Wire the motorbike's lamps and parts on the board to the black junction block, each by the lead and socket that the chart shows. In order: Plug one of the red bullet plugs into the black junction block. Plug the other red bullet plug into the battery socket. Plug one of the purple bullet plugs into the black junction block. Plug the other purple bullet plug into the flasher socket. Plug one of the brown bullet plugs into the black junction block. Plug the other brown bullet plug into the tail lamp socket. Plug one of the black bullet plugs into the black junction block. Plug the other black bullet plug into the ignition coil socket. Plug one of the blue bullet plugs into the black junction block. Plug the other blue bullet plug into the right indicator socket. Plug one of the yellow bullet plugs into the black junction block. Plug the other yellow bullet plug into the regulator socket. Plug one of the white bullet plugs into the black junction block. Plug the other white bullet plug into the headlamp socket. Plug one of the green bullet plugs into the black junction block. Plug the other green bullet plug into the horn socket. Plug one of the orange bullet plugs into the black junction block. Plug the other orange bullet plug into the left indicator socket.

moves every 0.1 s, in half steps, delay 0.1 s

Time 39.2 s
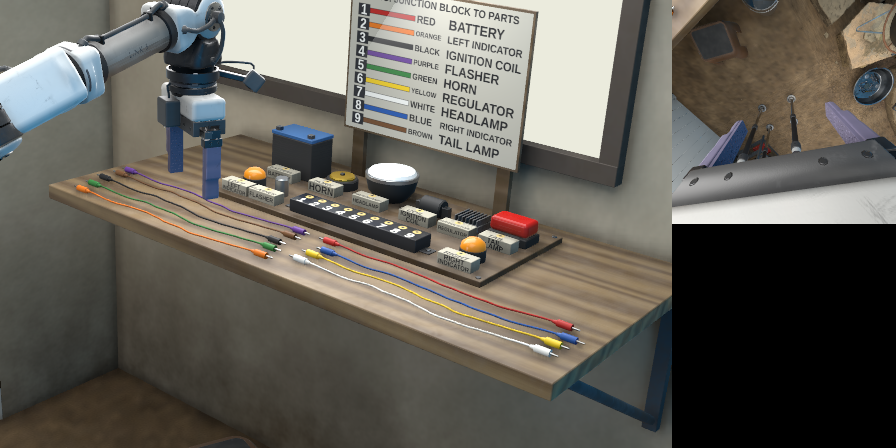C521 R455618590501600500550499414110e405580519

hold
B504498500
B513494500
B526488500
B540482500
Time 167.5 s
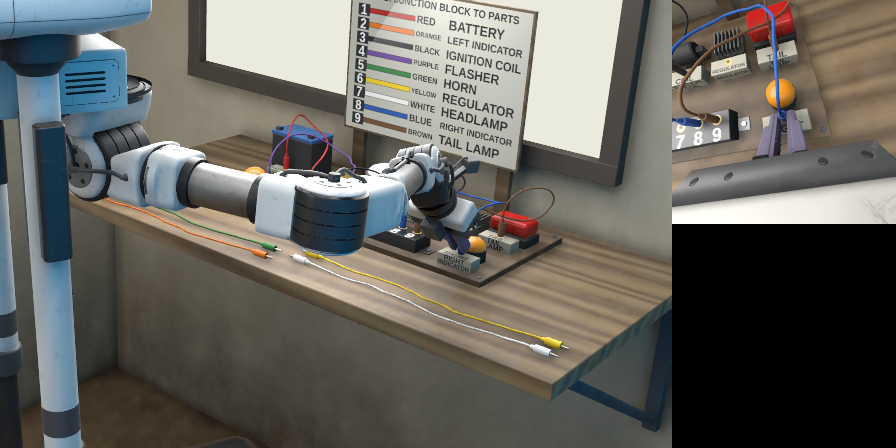C521 R562669670541576550577500437010e503615559

R500500500
hold
hold
hold
R500500500500500500513
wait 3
R499498497
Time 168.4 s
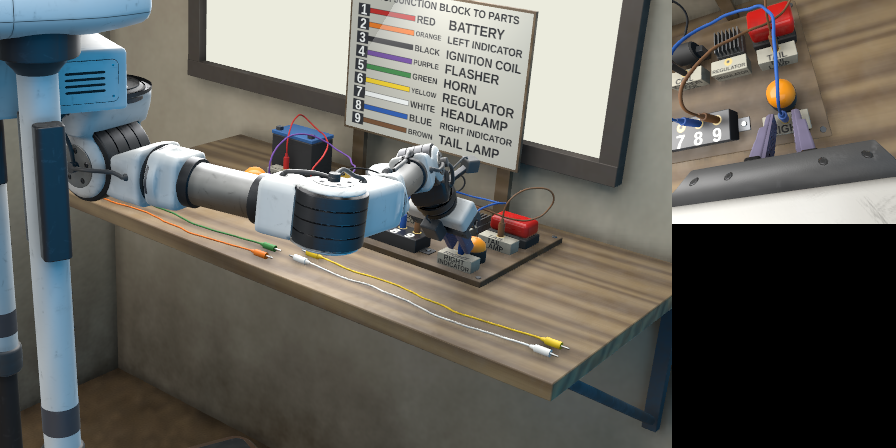C521 R562668670541576550578500437023e503615559

R492486491497502501500
R485472482497504501500
R471458474494508506500
R462452469489514509500
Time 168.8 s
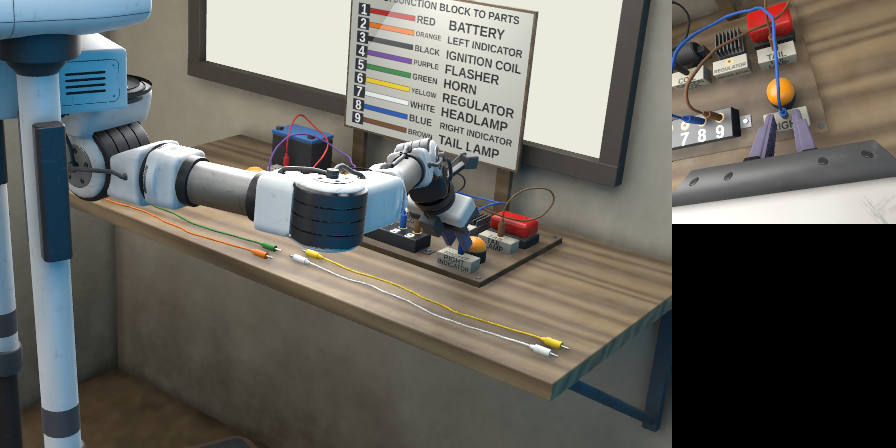C521 R561666669542577549577499436023e502613558

R457458476484520516500e498438506
R454472485481526519500
R454478492481528521500
R456480492482528524500
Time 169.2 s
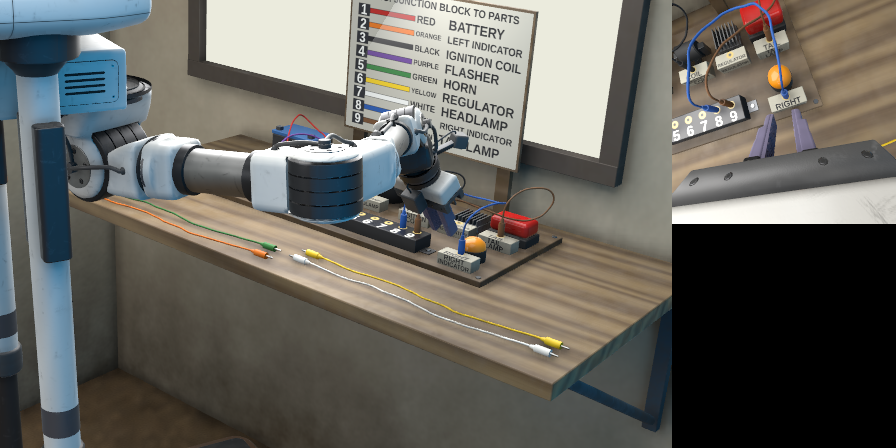C521 R552658663539585536568500426023e501602558

R456478492484528524500
R457480490484528524500
R457478490484528524500e506460533
R456478492485526527500
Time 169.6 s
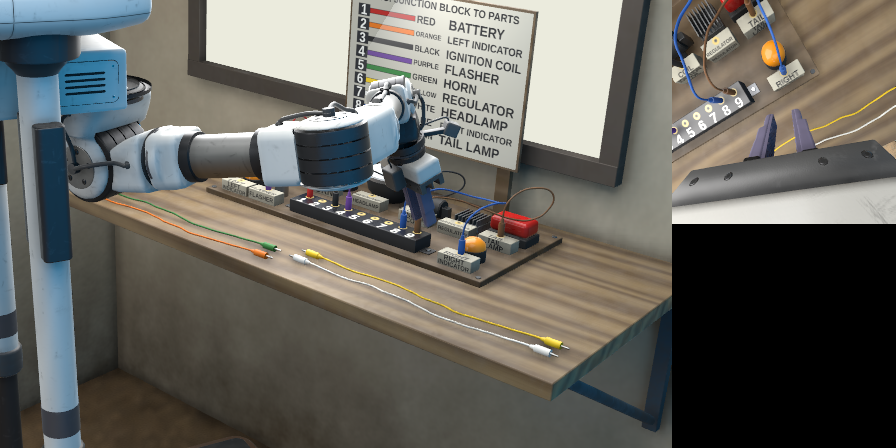C521 R543654662530594518552500414023e503595564

R456482494487526527500
R457486497489528526505
R460490500491528527500
R460492506491528527500
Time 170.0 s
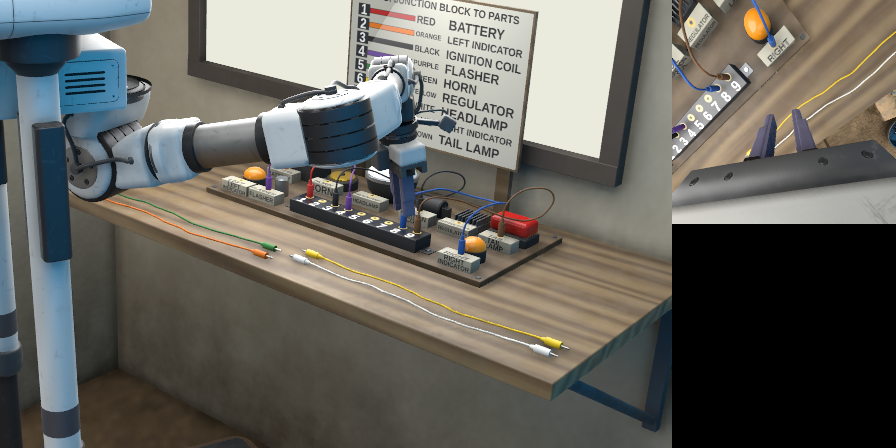C521 R534650660515599505534500406023e504590570

R459498510493528529500e510498528
R460502514495528530500
R461508517497528528500
R462512521497526528500
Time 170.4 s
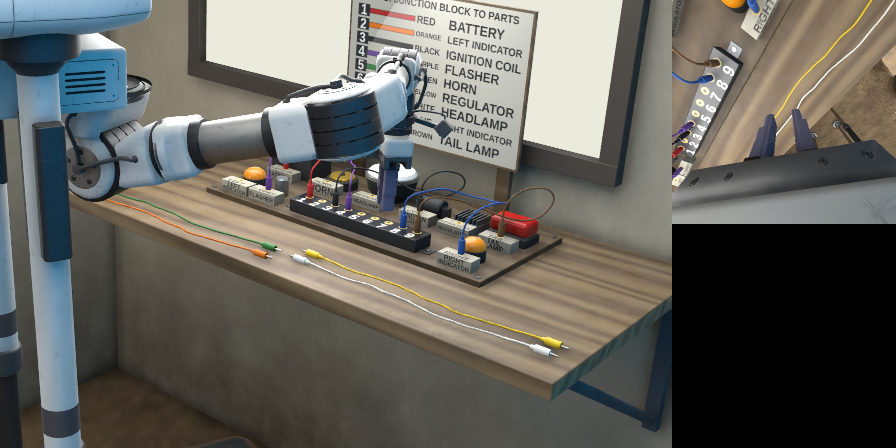C521 R526649662496600500515500401023e506589576

R463514522499526529500
R463514524499528529500
R463514524501528528500
R462514526503528528500e506526502
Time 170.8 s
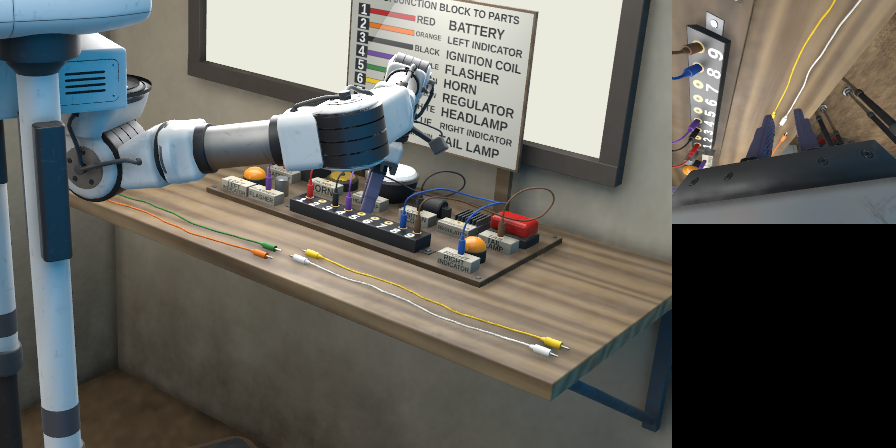C521 R518652667476597501495500400028e509594580

R465514524506528527500
R465514524506528527500
R463516524508528528500
R463516524508528528500
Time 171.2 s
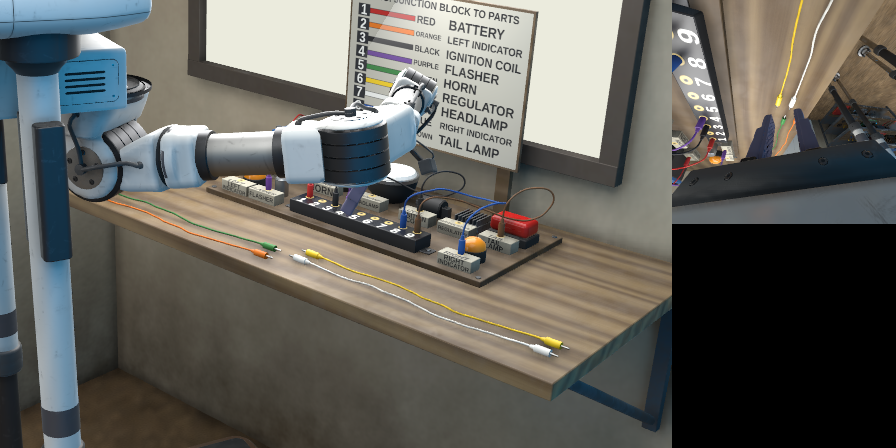C521 R511654672459590511476501403028e510600580

R465516522510528526500
R468518521511528525500
R469528519513528525500e492552466
R472538516513528525500e488558465
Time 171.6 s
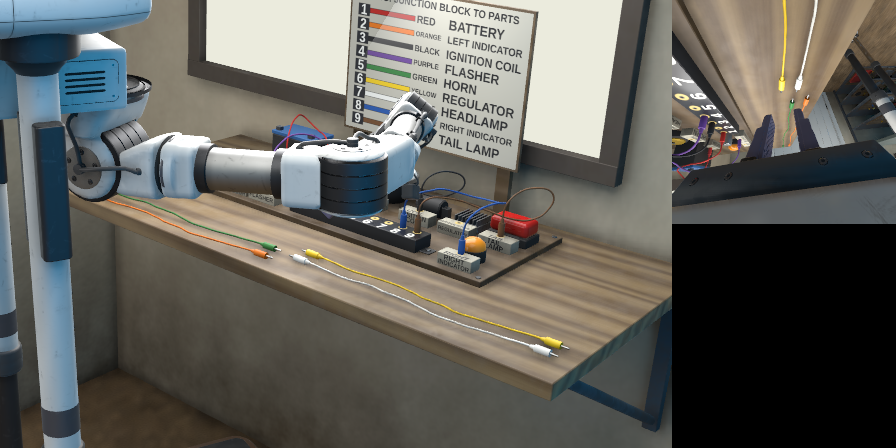C521 R504658676446580526457501410028e509610575

R478548510513526523500e484562459
R482552505513522519500
R487544502512518514500
R491530503508512509500
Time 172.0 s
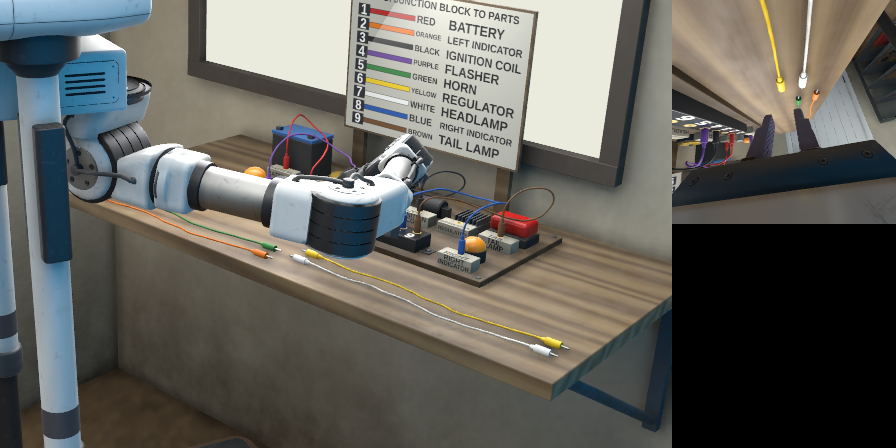C521 R499667679441568543441500419028e507622568

R497514501505506504500
hold
R500500500500500500500
R500500500
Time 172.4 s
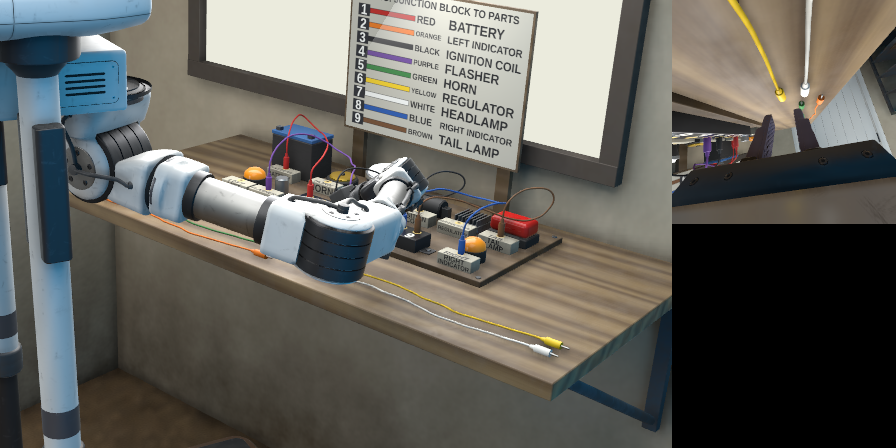C521 R498671679441563550437501423028e505627565

R500504500500500500492
R500512500
R501522498
R501528498
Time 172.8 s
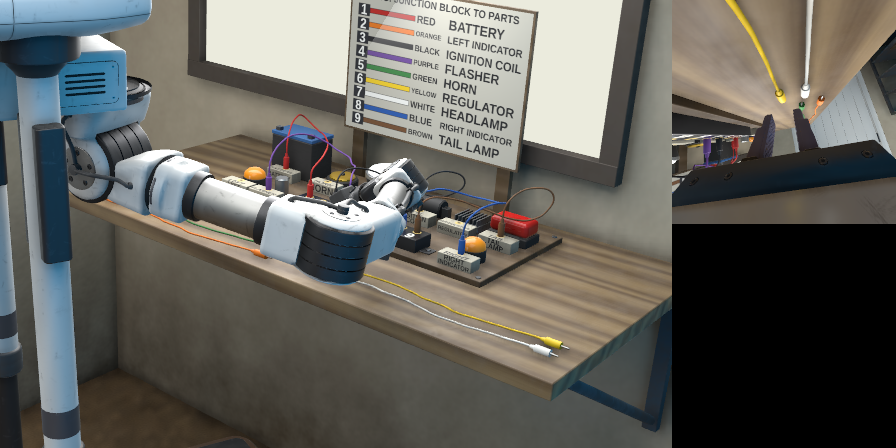C521 R498672679440563549437501423020e505628566

R500528500
R500522500
R500516500
R500510500
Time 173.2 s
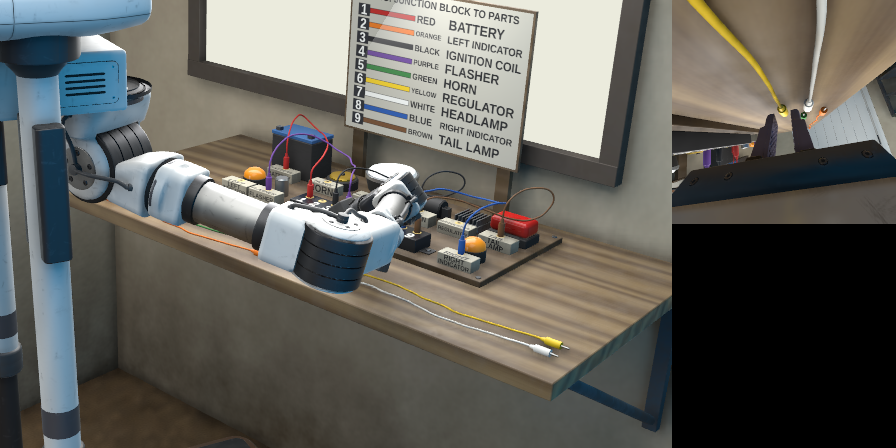C521 R498677679440563549437501422020e504631566

R500506500
hold
hold
R500500500500500500480
hold
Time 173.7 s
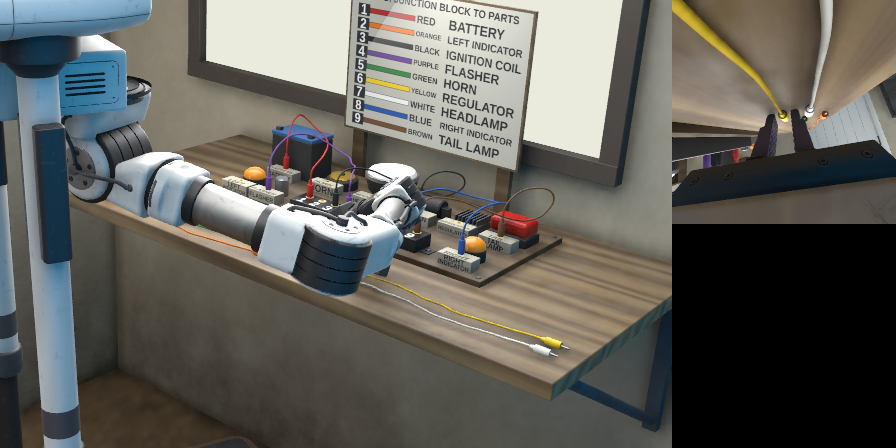C521 R498678679440563549437501423020e504632566

hold
hold
hold
hold
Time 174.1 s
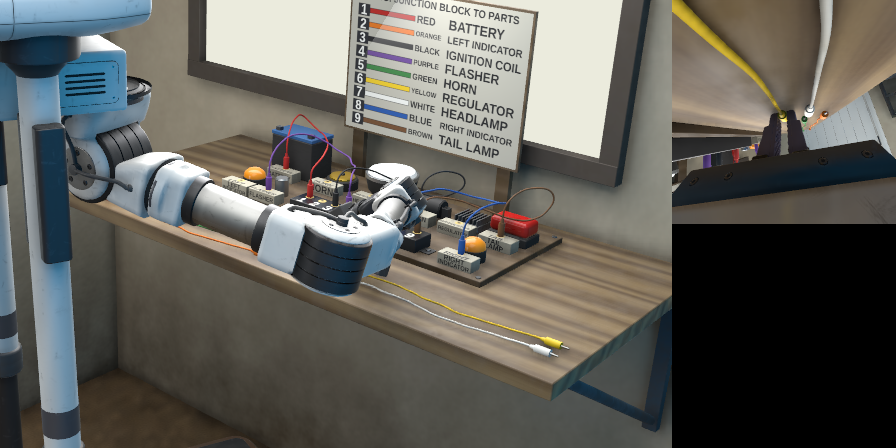C521 R498678679440563549437501423010e504632566

hold
hold
hold
hold
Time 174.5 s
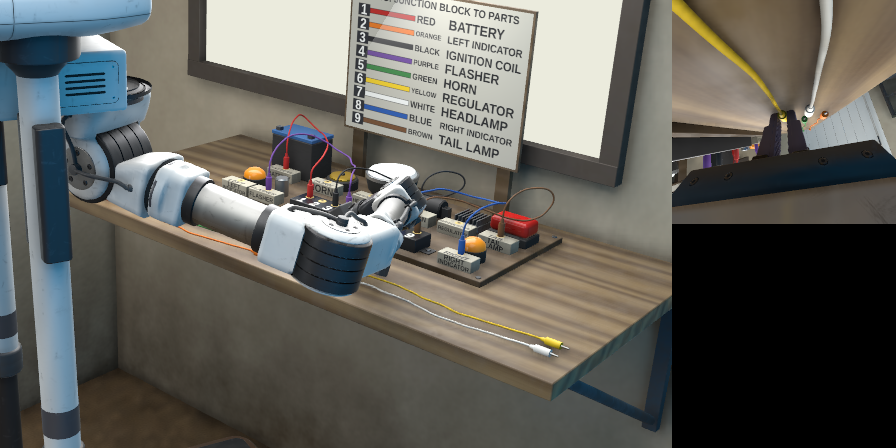C521 R498678679440563549437501423010e504632566

hold
hold
hold
R502490501497496497500
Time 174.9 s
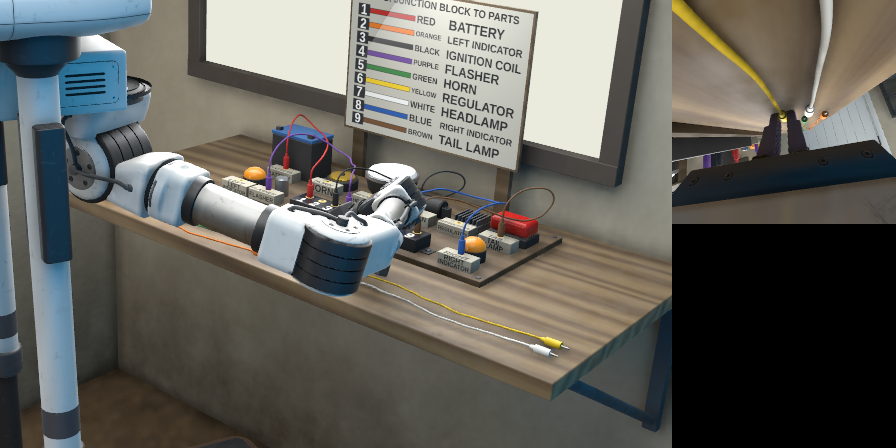C521 R498678679440563549437501423010e504632566

R501478503494492494500
R503460503491486489500e519444525
R503452503488480484500
R508450501488476479500
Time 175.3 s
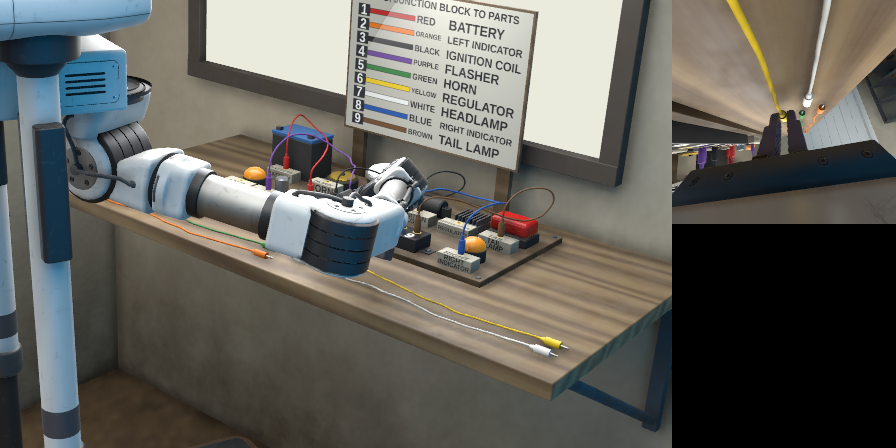C521 R498673679441569542442501418010e506626569

R511456497486474479500
R515462492487472477500
R517464493489472475500
R518466491490472474500
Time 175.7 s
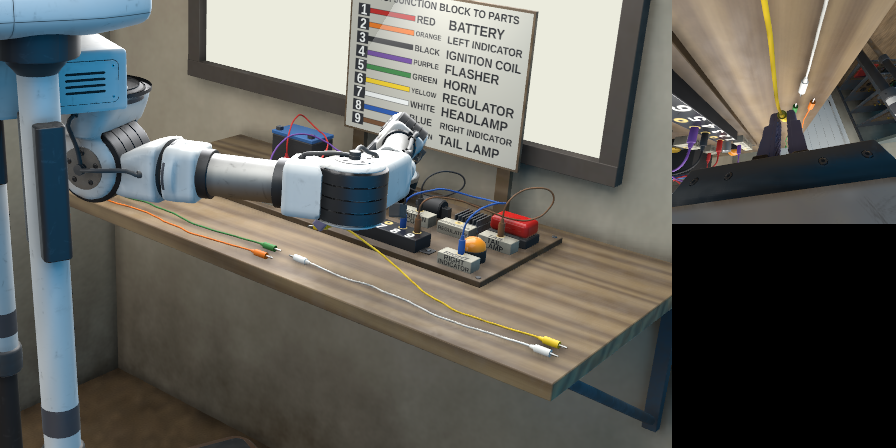C521 R501664678447581525459500409010e510613577

R517466493490472474500
R516470495492472474500
R515472499494472473500e499448529
R516476503494472473500
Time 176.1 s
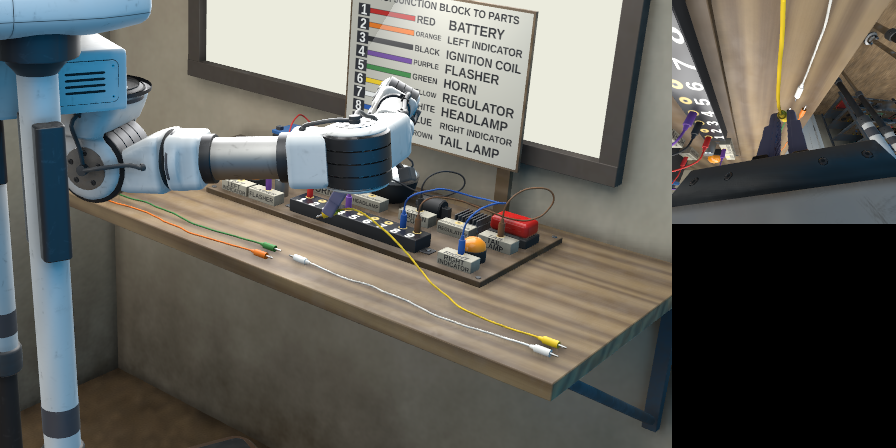C521 R504658677459591510477501403010e511603583

R517480507497472472500
R517486514499472472500
R518490516499472472500
R516492522499472472500
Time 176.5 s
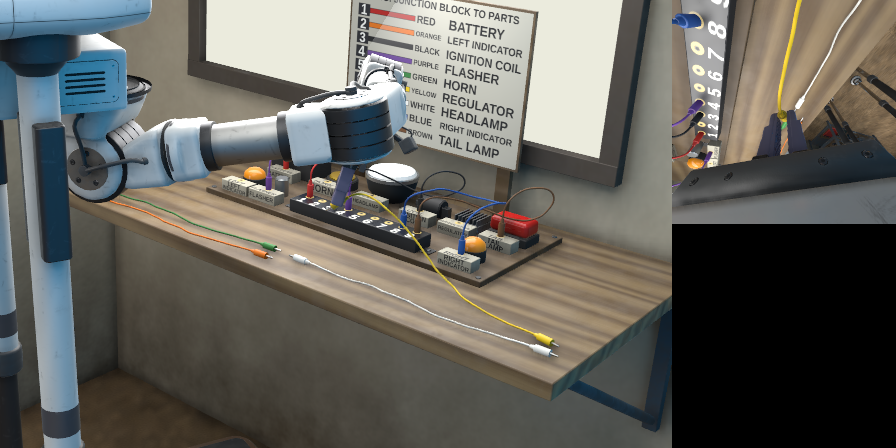C521 R508654679477597501497501400010e510594589

R517496526501472471500
R515500530503472472500e496476526
R517500531505472472500e496478520
R518500529507472473500e496482518
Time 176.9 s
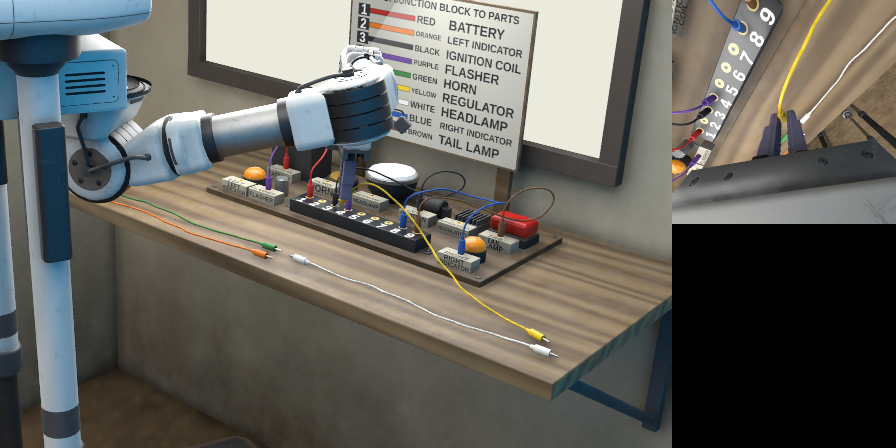C521 R511653685497600499517500402010e510590595

R518500529509472473500
R516500528509474473500
R516500528509474473500
R516502528511472474500
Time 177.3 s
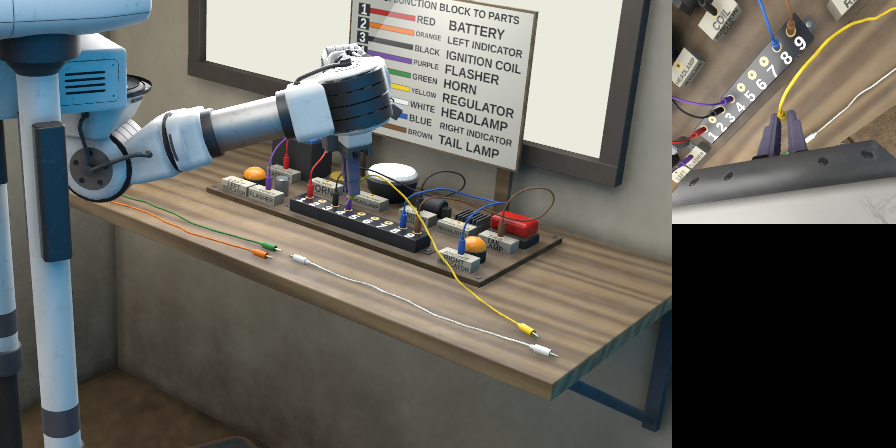C521 R515653690515599506536500407010e509587598

R517502526512472475500
R517502525514472475500e498498487
R517502525516472476500e499500483
R517502525516472476500e500504481
